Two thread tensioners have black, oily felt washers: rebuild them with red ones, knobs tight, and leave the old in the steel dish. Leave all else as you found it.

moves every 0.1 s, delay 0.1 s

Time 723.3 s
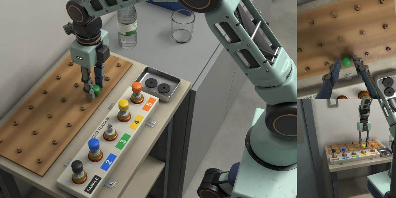C550 R467734457500600499546500589038e529617417

hold
hold
hold
hold
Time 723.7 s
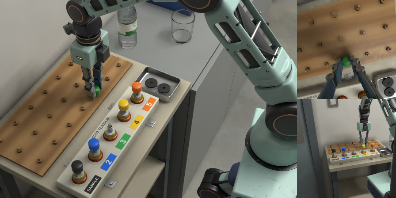C550 R467734457500600499546500589024e529617417

hold
R500491500
R500481500501499500500
R501468498501494500500
R502459494500490500500
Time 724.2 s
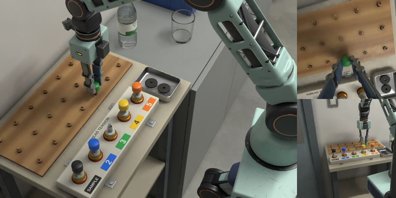C550 R467728457500600500545500589024e531616416

R505458485500487500500
R508465474500487500500
R512480463500487499500
R514493456499487499500
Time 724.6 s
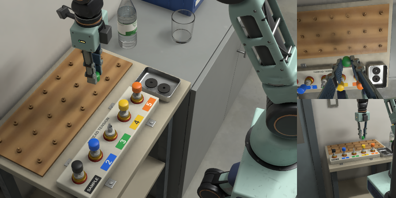C550 R469712448499600501527500596024e541609413

R515500453499487499500
R516500451500487500500
R516501452500487500500
R514504455499487499500
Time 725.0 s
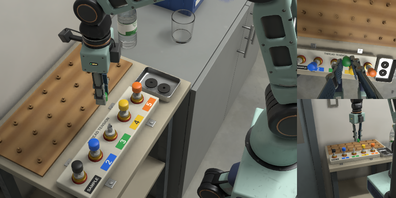C550 R477712428499600501508499600024e552603406

R510509468499487499500
R506512481499488500500
R503510491499493500500
R501506497
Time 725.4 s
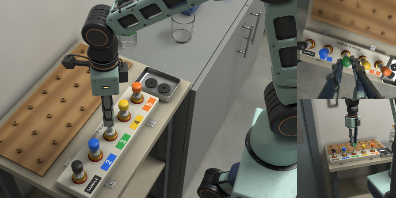C550 R481715416500600500489500599024e556601403

R500503500500499500500
hold
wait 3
R500501500
R500503500
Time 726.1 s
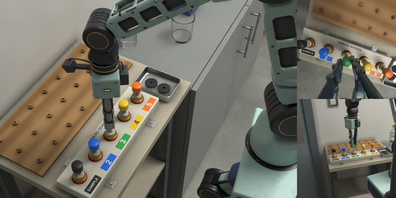C550 R481717416500600500488500599024e556602403

R500505500
R500506500
R500506500
hold
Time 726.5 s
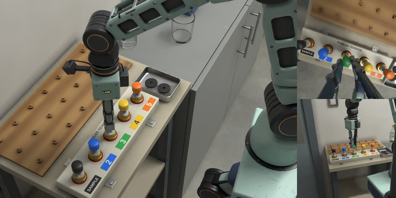C550 R481718416500600500488500599024e555602404

R500500500
hold
hold
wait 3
R500500500500504500500
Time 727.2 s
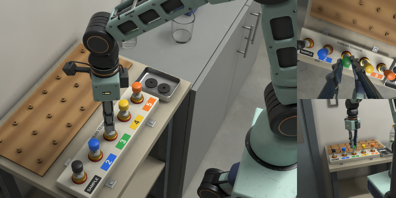C550 R481719416500600500488500599024e555602404

R500500500500524500500
R500500500500544500500
R500500500500554500500
R500500501499556500500
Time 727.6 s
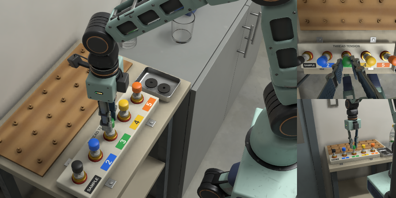C550 R481719416500600500532500595024e554602403

R500500501499556501500
R500500501500556501500
R500500501500556501500
R500501501499556501500
